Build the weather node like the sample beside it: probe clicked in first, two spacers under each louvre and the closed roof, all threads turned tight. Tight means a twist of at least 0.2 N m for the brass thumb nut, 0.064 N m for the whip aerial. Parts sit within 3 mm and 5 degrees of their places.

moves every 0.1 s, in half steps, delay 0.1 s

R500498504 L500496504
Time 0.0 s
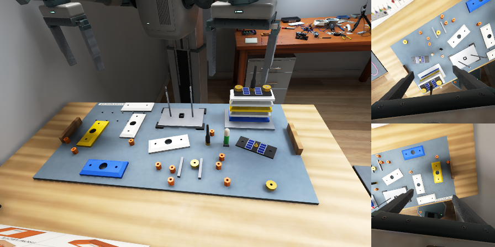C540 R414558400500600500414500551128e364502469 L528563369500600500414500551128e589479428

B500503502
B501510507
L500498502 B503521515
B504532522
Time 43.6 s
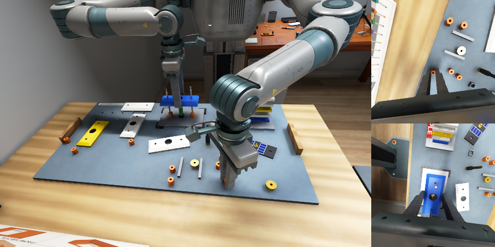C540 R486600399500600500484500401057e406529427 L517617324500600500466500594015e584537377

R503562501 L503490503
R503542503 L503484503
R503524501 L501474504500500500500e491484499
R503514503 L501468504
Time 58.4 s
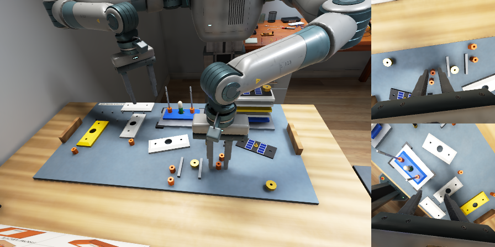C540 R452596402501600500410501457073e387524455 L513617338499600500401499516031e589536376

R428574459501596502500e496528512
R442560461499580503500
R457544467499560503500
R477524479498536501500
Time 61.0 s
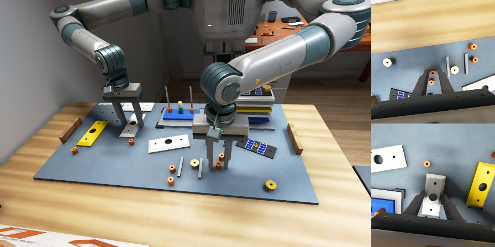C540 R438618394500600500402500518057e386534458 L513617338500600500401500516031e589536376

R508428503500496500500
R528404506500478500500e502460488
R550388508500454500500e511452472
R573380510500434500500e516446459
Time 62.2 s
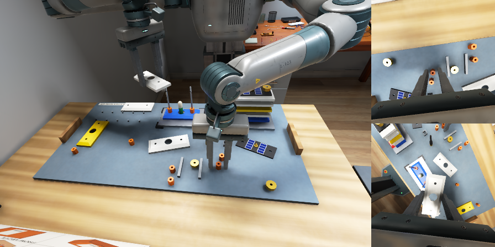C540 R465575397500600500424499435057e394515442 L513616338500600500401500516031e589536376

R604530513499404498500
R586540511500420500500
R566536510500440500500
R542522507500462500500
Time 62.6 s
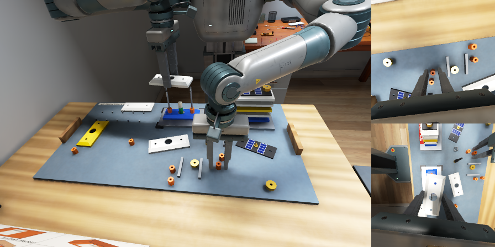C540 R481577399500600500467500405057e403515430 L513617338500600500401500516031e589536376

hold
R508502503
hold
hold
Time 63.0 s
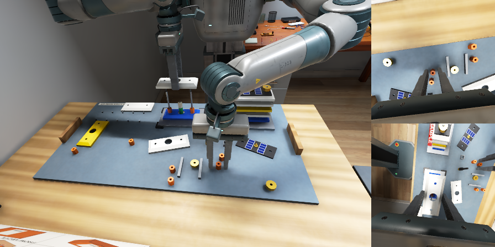C540 R486580399500600500484500401057e406517427 L513616338499600500401500516031e589536376

hold
R503508503
R503518503
R503526503502500499500
R503528503
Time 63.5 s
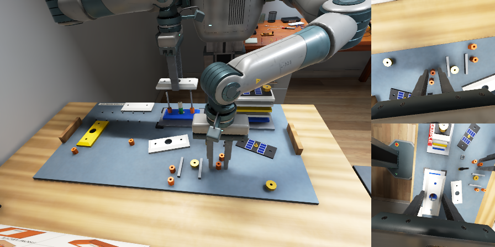C540 R486581399500600500484500401057e406518427 L513616338499600500401499516031e589536376

R503526501
R503524501
R503526501
R503530501
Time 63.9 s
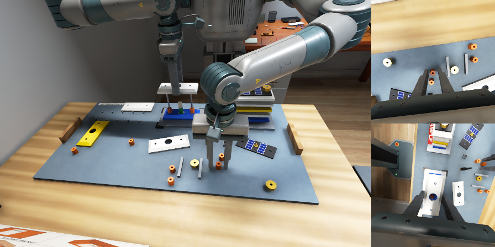C540 R486586399500600501484501401057e406521427 L513617338499600500401499516031e589536376

R501528502
R501524502
hold
R503506503
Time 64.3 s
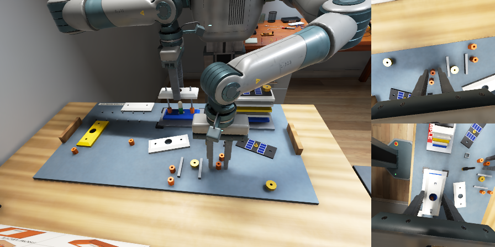C540 R486591399500600501484501401057e406524427 L513617338499600500401499516031e589536376

hold
hold
hold
hold
R503516501
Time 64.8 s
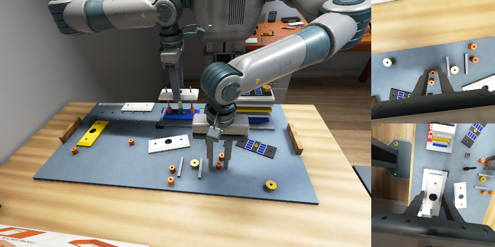C540 R486592400500600500484501401057e406525427 L513617338499600500401499516031e589536376

R503536501
R503566501
R503584501
R501578502
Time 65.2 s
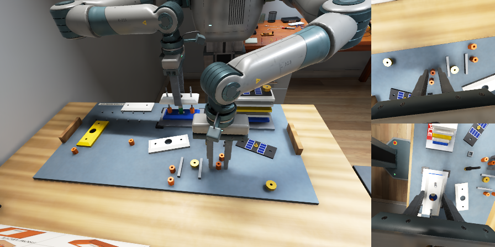C540 R486598399500600501484501401057e406527427 L513616338499600500401499516031e589536376

R501560504
R503538501
R503522503
R503512501
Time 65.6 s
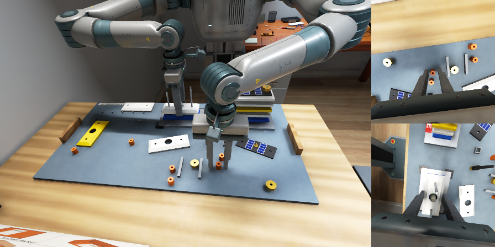C540 R486608399500600501484501401057e406534427 L513617338499600500401500516031e589536376

R501504502498500501513
R501500502
hold
hold
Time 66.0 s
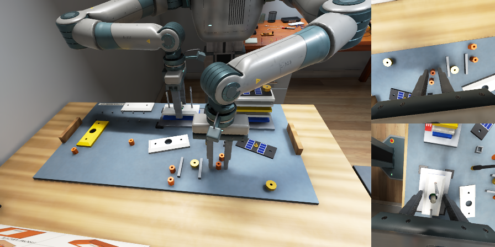C540 R486609399500600500484500401070e406536427 L513617338499600500401499516031e589536376

R503494501e501492497
R503470501e500474496
R503438501e499460496 Le494496500
R503400501e497444497
R500380496500502500461e499430496
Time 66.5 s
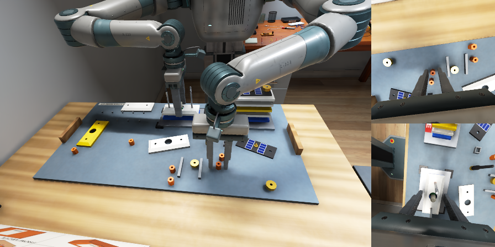C540 R486606399500600500484500401070e406533427 L513617338500600500401500516031e589536376

R490400463
R474438424502504499500
R460478398502506499500
R448504389500508500500
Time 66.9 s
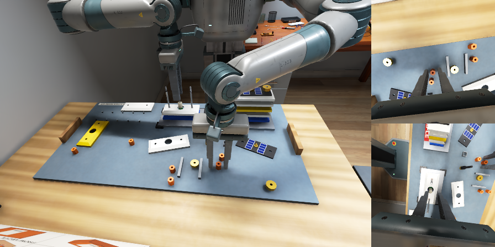C540 R485590395500600500483500402031e406523427 L513616338499600500401499516031e589535376

R437524400498508501500
R428538415498508501500
R418546429498508501500
R411550443498508501500
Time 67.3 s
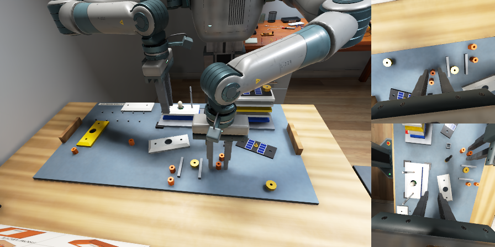C540 R475592378501600501479501402031e406525427 L513617338499600500401499516031e589535376

R401552455499508503500e475524529
R393552469499506503500e471522535
R389550481499506503500e467516541
R392548493498506501500
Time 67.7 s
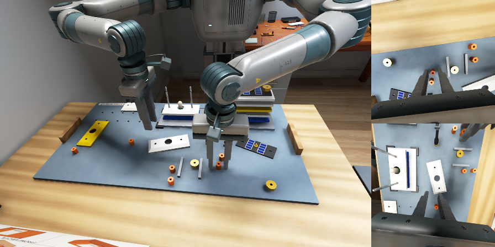C540 R463599371501600501475501403031e402529432 L513616338499600500401499516031e589534376

R406540502498506501500
R429530506
R457518506
R480508504
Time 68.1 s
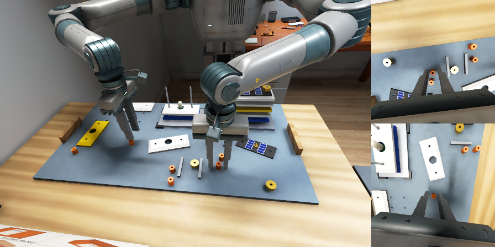C540 R445608369501600500472501404031e396531439 L513617338500600500401500516031e589535376

hold
hold
hold
R503510501500508500500
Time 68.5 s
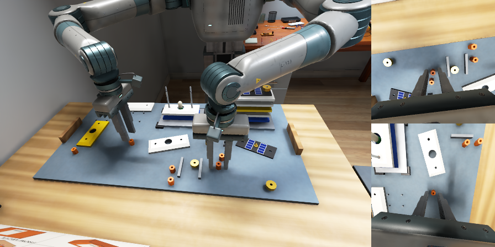C540 R442609369500600500471500404031e395532441 L513617338499600500401499516031e589535376

R503522501501516502500
R503534501501516502500
R501536502
R501530502
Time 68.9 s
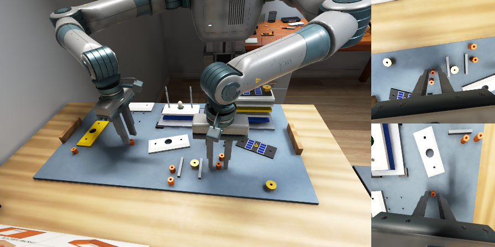C540 R442613369500600500465500406031e396533440 L513617338499600500401500516031e589535376

R501520502
hold
hold
hold
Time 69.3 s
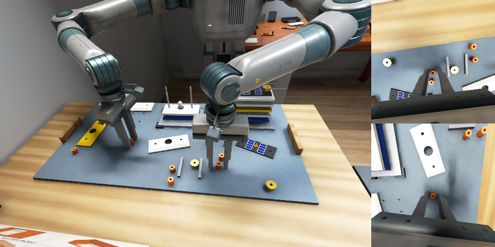C540 R442616369500600500464500407031e396535440 L513617338499600500401500516031e589535376

R503498501
hold
hold
R503498501500500500478
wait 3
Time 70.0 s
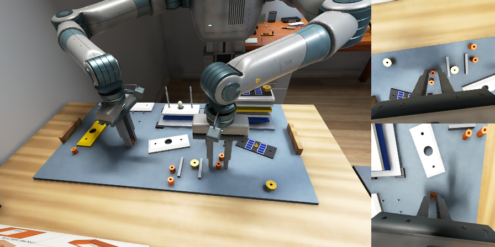C540 R442617369500600500464500407015e396536440 L513617338499600500401500516031e589535376

R501492504
R501482504497500499500
R503462503
R503442503
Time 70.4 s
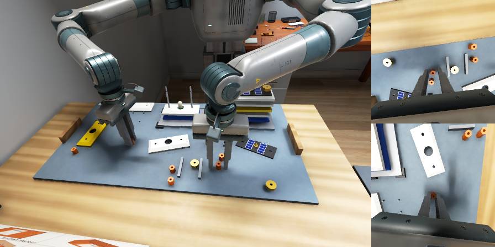C540 R442615369500600500464500407015e396535440 L513617338499600500401499516031e589535376

R517424515500498500500
R538412537500494500500e494456502
R561406558501490502500e493456505
R573404572501488502500e496456501
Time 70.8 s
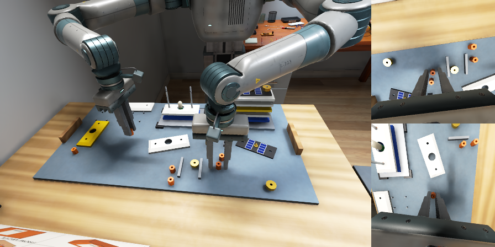C540 R445604372500600499466499406015e395531441 L513617338500600500401500516031e589535376

R578404577502486499500e499460498
R578406579502486499500e504458494
R579404576502486499500
R580404578502486499500
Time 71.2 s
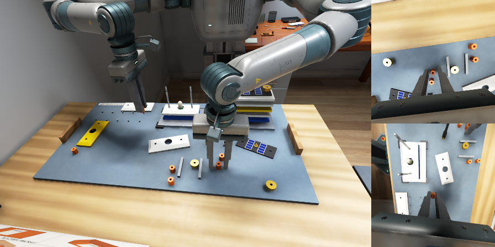C540 R456589384500600499473499404015e394524442 L513617338500600500401500516031e589535376

R580416578502486499500
R580436578502486499500
R572464568502488499500
R559490556502490499500
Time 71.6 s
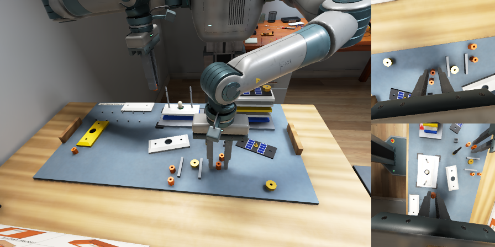C540 R468577395500600499480499402015e396517440 L513616338500600500401500516031e589535376

R541504540
R525508525
hold
hold
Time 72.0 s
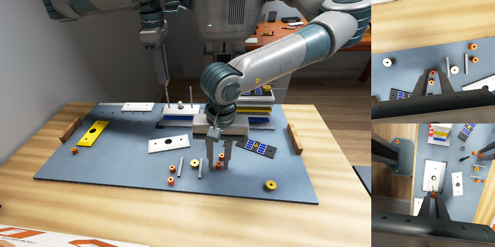C540 R475577401500600499483499401015e398516437 L513617338499600500401500516031e589535376

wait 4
R504498500
hold
hold
hold
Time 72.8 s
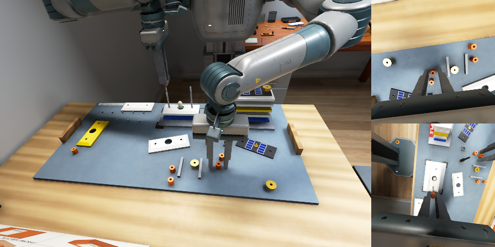C540 R475578401501600499483500401015e398517437 L513617338499600500401500516031e589535376

R503498501
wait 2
R503502501501498502500
R503508501
R503512501
R501512502
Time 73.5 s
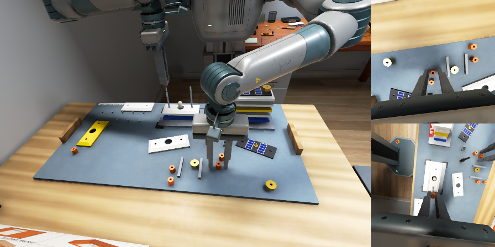C540 R475578401500600500484500401015e398517436 L513616338499600500401500516031e589535376

R501514502
R501518502
R503528503
R503538503
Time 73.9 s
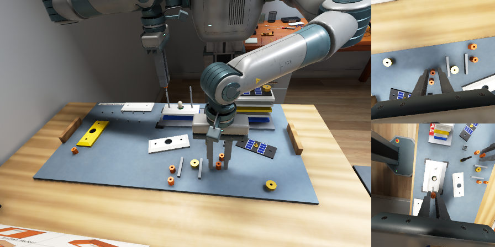C540 R475581401500600500484500401015e398518436 L513617338499600500401500516031e589535376

R503560501e503528497
R503580501e501542497 Le492504501
R501588502
R501582502
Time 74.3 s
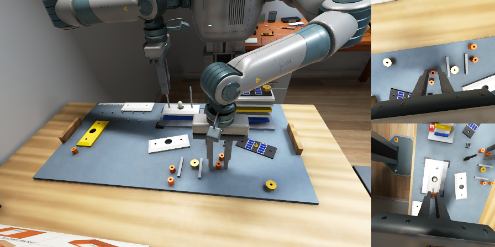C540 R475589401500600500484500401015e398523436 L513616338499600500401500516031e589535376

R501564502
R503544501
R503526501
R503514501
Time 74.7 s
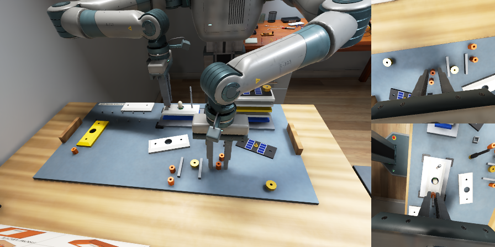C540 R475601401500600500484500401015e398529436 L513617338499600500401500516031e589535376

hold
hold
hold
R503500503500500500513 L503498501500500500478
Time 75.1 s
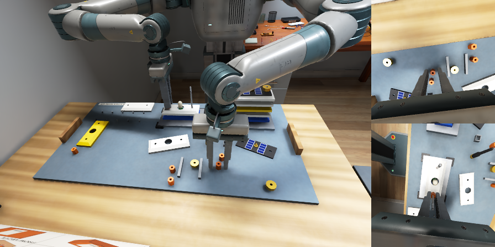C540 R475603401500600500484500401015e398531436 L513617338499600500401499516031e589535376

hold
hold
hold
R501492502 L501496504
R501470502 L501486504500500500504
